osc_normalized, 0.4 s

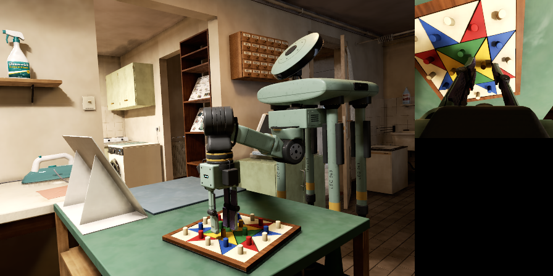R 794 256 47, 0 0 -100, 100 0 0, 34. Base. Camera 1194 773 294, -58 -81 -6, -81 58 -5

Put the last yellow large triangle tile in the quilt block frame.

[-0.088, -0.201, 0.300, 0.000, 0.000, 0.000, 0.43, 0.000, 0.000, 0.000]
